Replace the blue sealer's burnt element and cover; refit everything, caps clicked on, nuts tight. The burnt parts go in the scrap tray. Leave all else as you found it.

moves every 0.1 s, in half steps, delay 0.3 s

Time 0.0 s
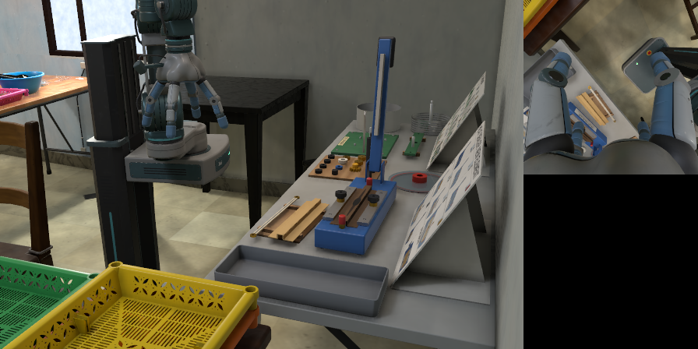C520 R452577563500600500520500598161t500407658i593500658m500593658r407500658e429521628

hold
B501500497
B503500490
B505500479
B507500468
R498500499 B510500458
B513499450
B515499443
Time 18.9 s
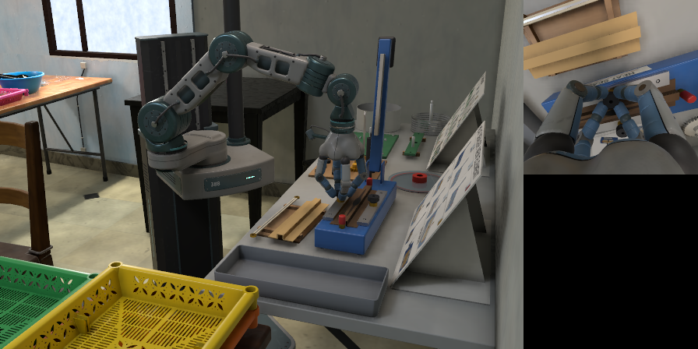C520 R546629578500600500596500526021t500481656i520500657m500521656r480500657e480542597

R502498501501388498500
R502498501500388500500
R501496503498386499500
R501496503500386500500e496498503
R499498502500386500500
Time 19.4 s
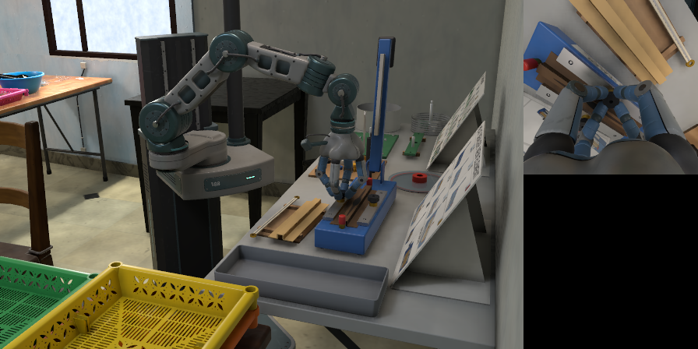C520 R547629578500600501526499596021t500481656i520500657m500521656r480500657e481541597

R499498502500394500500
R499496502500434500500
R499496502500476500500
hold
hold
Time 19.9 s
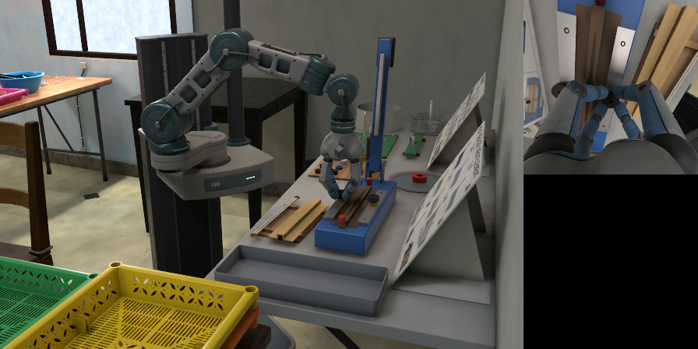C520 R547629578500600500434500575021t500481656i520500657m500521656r480500657e481540597

R499498502500504500500t500517491i473499484m501475485r526499484
R500498500500510500500t500506498i490500496m500491496r509500496
R500498500500526500500t500499500i501500500m500501500r499500500
R500498500500548500500t500497500i503500500m500503500r497500500
R500498500500578500500t500495500i505500500m500505500r495500500e497504501
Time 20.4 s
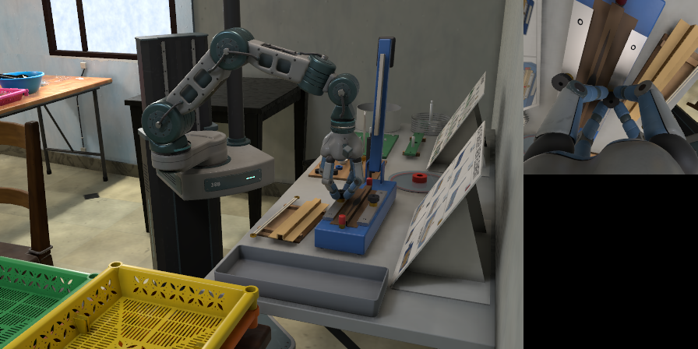C520 R547629578500600500433500574022t500481657i520500657m500521656r480500657e481540597

R500498500500600500500t500492500i507500499m500508500r492500500
R499500502500610500500i506500500m500506501r494500501
R500502500500614500500m500503501e496508503
R500500500500614500500
R498500499500612500500r499500500
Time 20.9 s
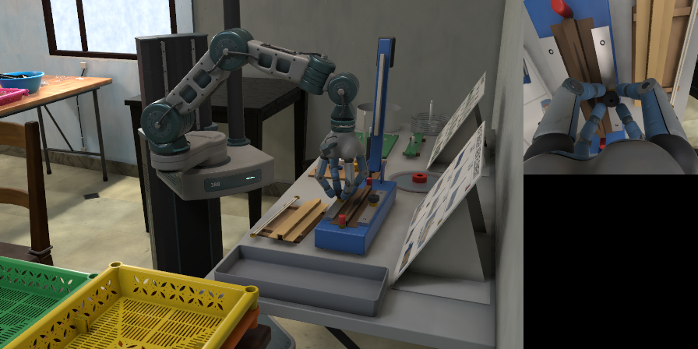C520 R547629579500600500499500600038t500472657i528500657m500529657r472500657e481541597

R500500500500612500500
R500500500500614500500
R500500500500612500500e497504501
R500500500500612500500
R500500500501612498500
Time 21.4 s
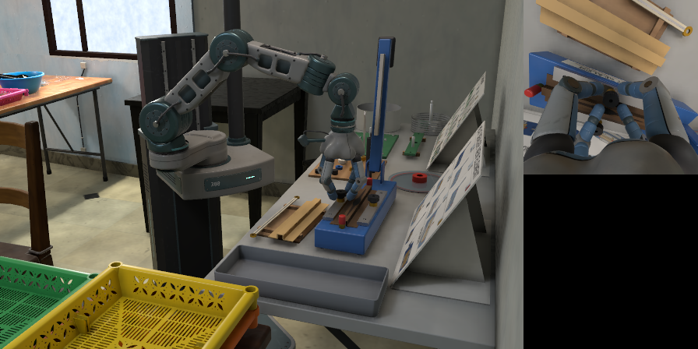C520 R547629578500600499586500550040t500471657i529500657m500530657r471500658e481541597

R500500500501612498500e498504499
R500500500502614501500
R500500500502614501500
R500500500500612500500e496508503
R498500499500612500500
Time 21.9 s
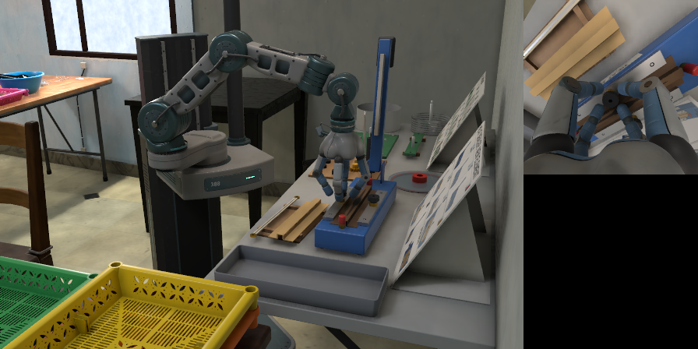C520 R547629579500600500587500451040t500471657i529500657m500530657r471500658e480542597

R498500499500612500500
R501500498500612500500
R500500500500612500500
R500498500500614500500e497506501
R500500500500614500500
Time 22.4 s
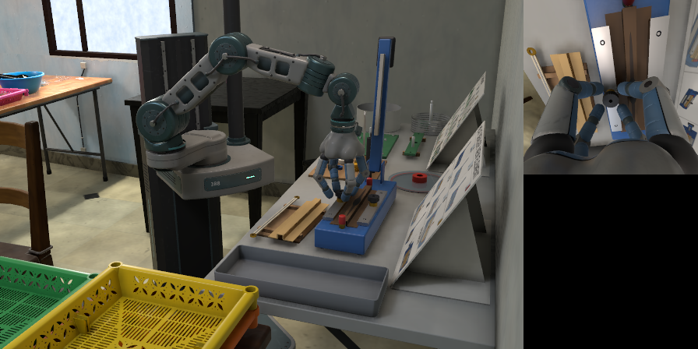C520 R547629578500600500502500400040t500471657i529500657m500530657r471500658e480543598

R500500500500612500500
R500500500500612500500
R500500500500604500500e496508503
R500500500500566500500
hold
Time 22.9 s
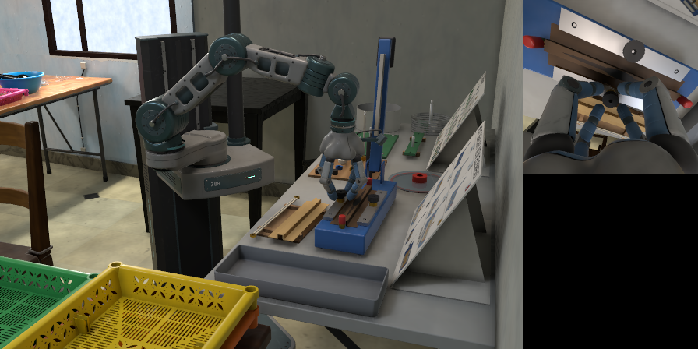C520 R547629578500600500414500449040t500471657i529500657m500530657r471500658e480544598

R500500500500504500500
hold
R499500502
Rt500504500i495500500m500495500r505500500
R500500500500498500500
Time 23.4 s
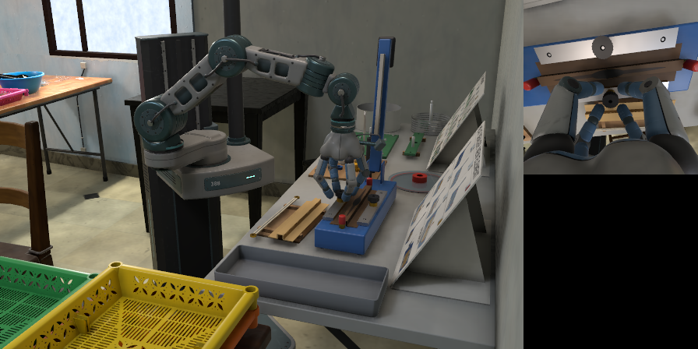C520 R547629578500600500403500476040t500471657i529500657m500530657r471500658e480545598

R500500500500496500500t500504500i495500500m500495500r505500500
R500500500500492500500t500504500i495500500m500495500r505500500
R500500500500490500500t500504500i495500500m500495500r505500500
R500500500500484500500t500504500i495500500m500495500r505500500
R500500500500476500500t500504501i499500500m500500499r501500500
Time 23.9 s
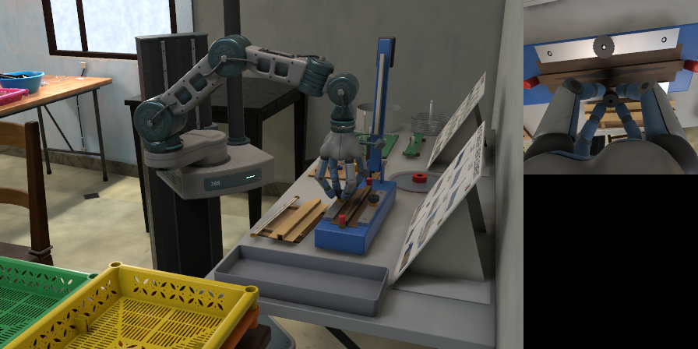C520 R547629578500600500404500473030t500475657i524500657m500524657r476500658e480545598

R500500500500474500500t500503499i493500497m500492497r508500497
R500500500500472500500t500512493i479500488m500478488r522500488
R500500500500442500500t500520487i467500479m500466479r533500478
R500498500500408500500t500522487i465500477m500465477r535500476
R500498500500392500500t500521488
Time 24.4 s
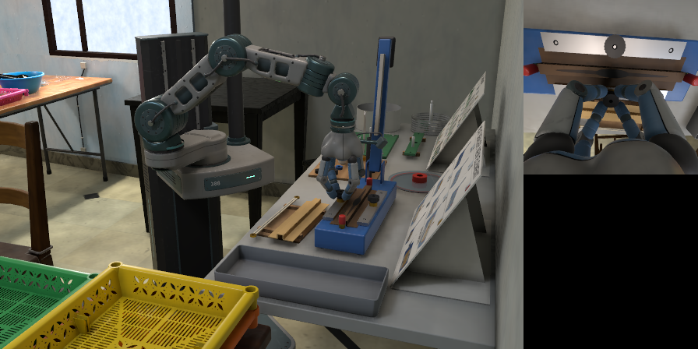C520 R547629579500600500411500454023t500479657i521500657m500521657r479500658e480544598

R500498500500388500500t500520488r534500477e497498501
R500496500501386498500
R500496500501386498500
R500496500500386500500e499502502
R500496500500388500500
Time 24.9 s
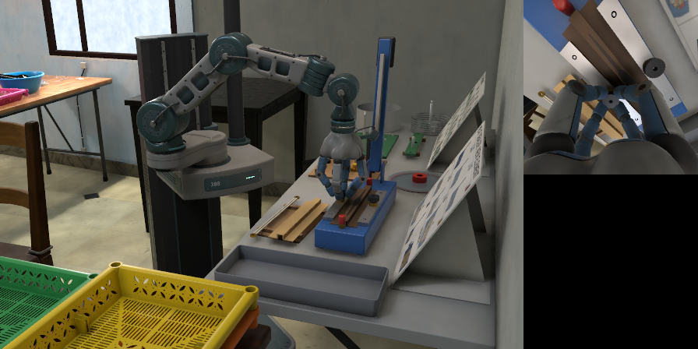C520 R547629579500600500486500401021t500480656i520500657m500520657r480500657e480543598

R500496500500388500500
R500496500500386500500
R500496500500386500500
R500496500500388500500
R500496500500388500500e503502499
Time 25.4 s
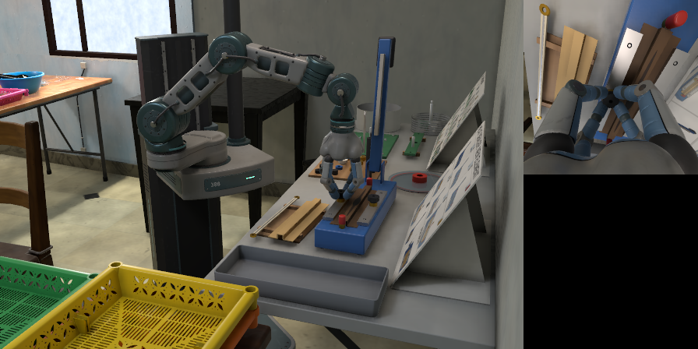C520 R547629578500600500579500438021t500480656i520500657m500520657r480500657e480542598

R500496500500388500500
R500496500500388500500
R502496501499386502500
R500496500499386502500e502498501
R500496500500388500500
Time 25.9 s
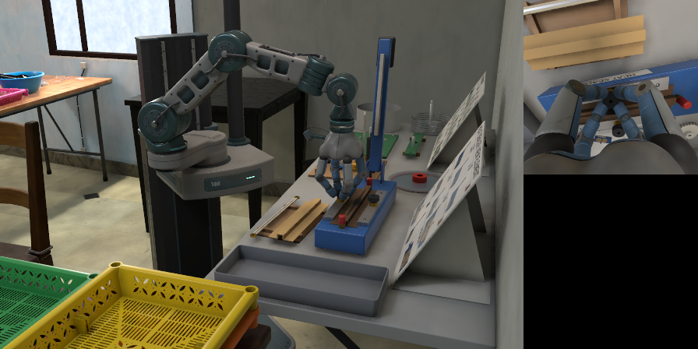C520 R547629578501600500593499536021t500480656i520500657m500520657r480500657e480542597

R500496500500388500500
R500496500500386500500e500498500
R500496500500386500500
R500496500498388499500
R500496500498388499500
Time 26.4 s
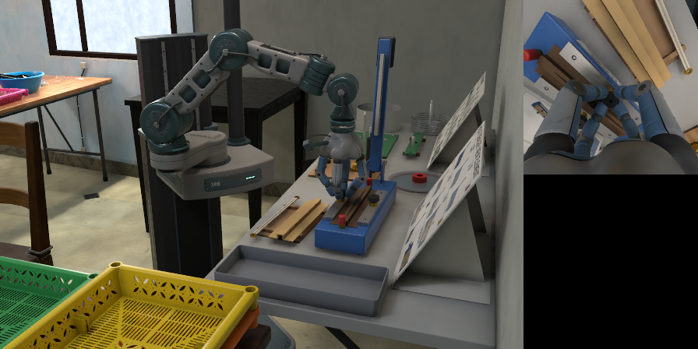C520 R547629578500600501515499599021t500480656i520500657m500520657r480500657e481541597

R500496500500394500500e499502502
R500496500500432500500
hold
hold
hold
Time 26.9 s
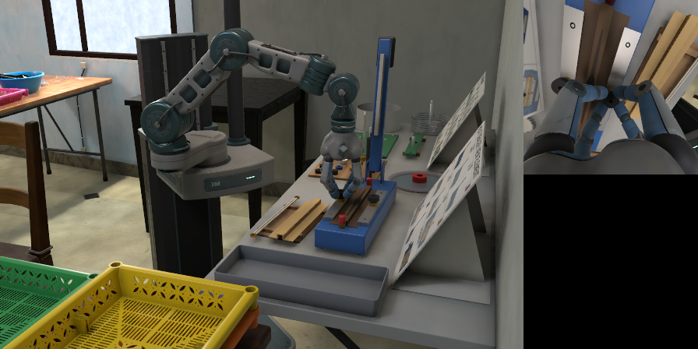C520 R547629578500600500431499573021t500480656i520500657m500520657r480500657e481541597

hold
hold
R500494500
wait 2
R500492500500502500500t500510495i481500490m500481490r519500490
R500494500500508500500t500499500i499500500m500499500r499500500
R500494500498526499500t500498500i502500500m500502500r498500500
R500494500498548499500t500496500i504500500m500504500r496500500
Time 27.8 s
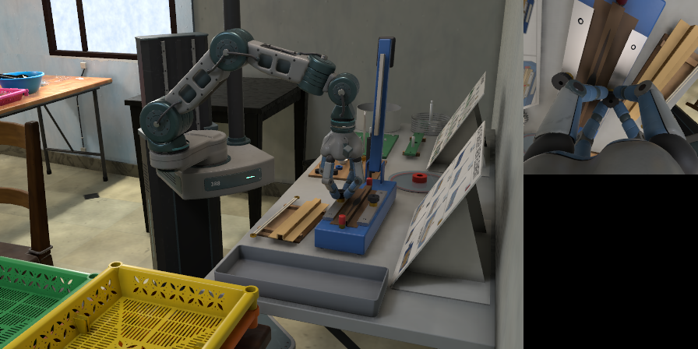C520 R547629578500600500431499572021t500480656i520500657m500520657r480500657e481541597

R500496500500576500500t500494500i507500499m500507499r493500499
R500500500500600500500t500493501i508500499m500507499r493500500
R500502500500610500500t500496501i505500500m500505500r495500500e500504500
R499502502500612500500t500498501
R498500499502614501500
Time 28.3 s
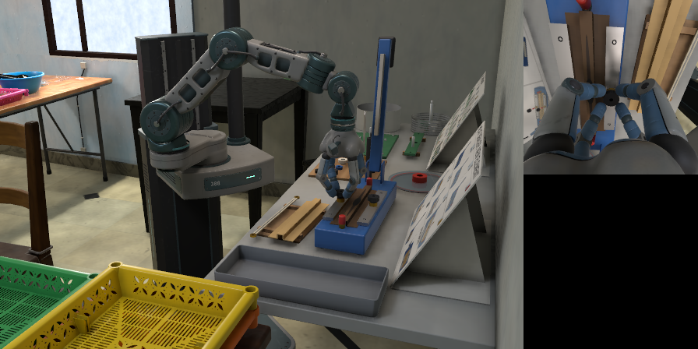C520 R547628578500600500479500598036t500473656i527500657m500528657r473500657e480540597

R498500499502614501500e501508498
R500500500500612500500
R499500502500612500500
R502500501500612500500
R501500498500612500500e499508502
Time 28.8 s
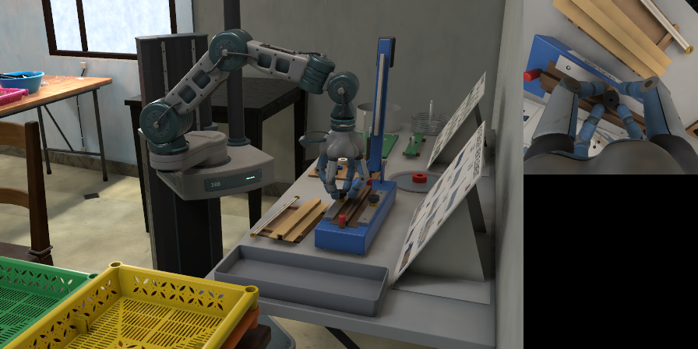C520 R547628578500600500574500568040t500471657i530500657m500530657r471500657e480541597

R500500500500612500500
R497500501500614500500
R500500500500614500500
R500500500500612500500
R500500500500612500500e497506501
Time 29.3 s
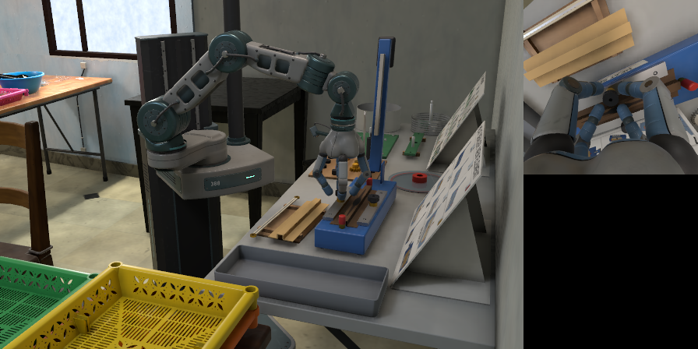C520 R547628579500600500596500470040t500471657i530500657m500530657r471500657e480542598

R500500500501612498500
R500500500501612498500
R500498500500612500500
R500500500500614500500e502508501
R500500500500614500500
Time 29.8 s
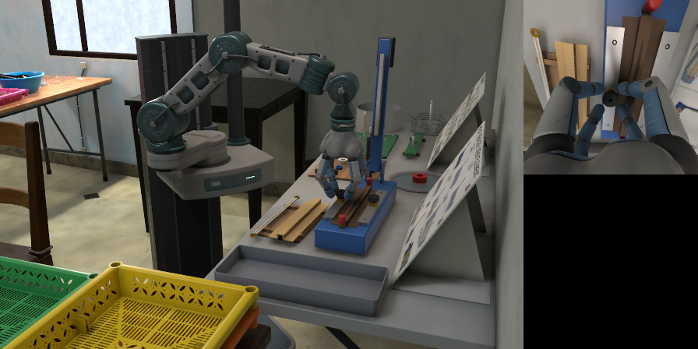C520 R547628579500600500523500403040t500471657i530500657m500530657r471500657e480543598

R498500499500612500500
R501500498500612500500
R500500500500612500500e497504501
R500498500500606500500
R498500499500566500500
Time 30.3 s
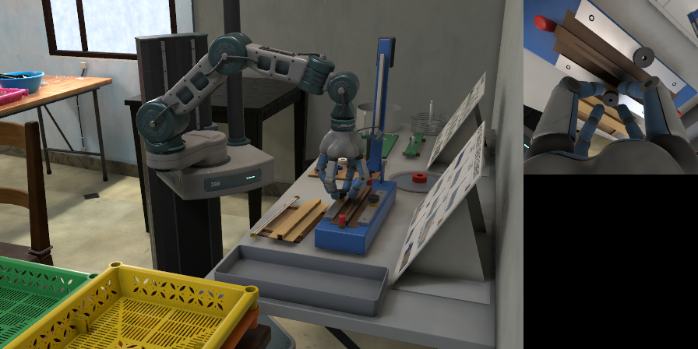C520 R547628578500600500427500431040t500471657i530500657m500530657r471500657e480543598

R500500500500524500500
hold
hold
hold
hold
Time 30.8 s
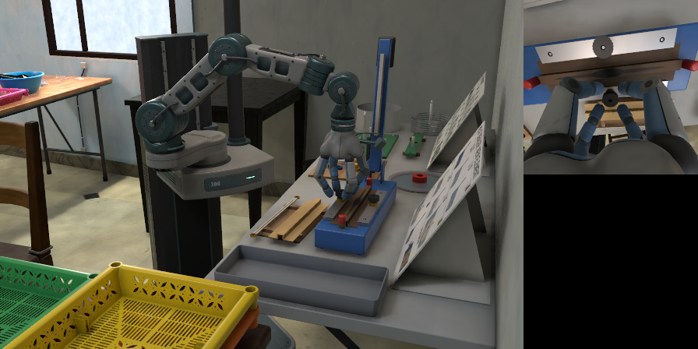C520 R547628578500600500403500475040t500471657i530500657m500530657r471500657e480544598

R500502500
R500504500
R500504500
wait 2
R500500500500498500500t500504500i496500500m500496500r504500500
R500500500500496500500
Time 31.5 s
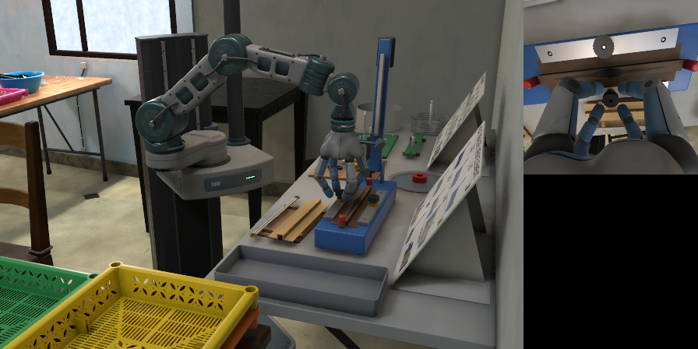C520 R547628578500600500403500475040t500471657i530500657m500530657r471500657e480544598

R500500500500494500500t500505500i496500500m500495500r504500500
R500500500500490500500t500505500i496500500m500495500r504500500
R500500500500482500500t500505500i496500500m500495500r504500500
R500498500500474500500t500505500i496500500m500495500r504500500
R500498500500462500500t500500501i496500500m500495500r504500500
